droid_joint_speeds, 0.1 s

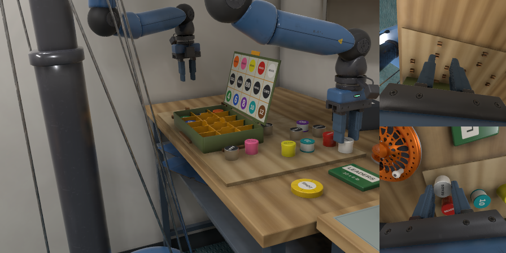R joints 6 20 55 0 -75 -96, 534 -260 52, 0 0 -100, -100 -2 0, 34. L joints 25 -16 112 0 -96 -112, 309 324 136, 0 0 -100, 100 6 0, 29. Torso joints 837. Base. Camera -80 -958 376, 27 91 -31, 95 -31 -6

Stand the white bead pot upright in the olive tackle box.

[-0.01, -0.02, 0.16, 0.00, -0.14, 0.01, 1.00, 0.00, 0.00, 0.00, 0.00, 0.00, 0.00, 0.69, 0.001, 0.000, 0.000, 0.00]
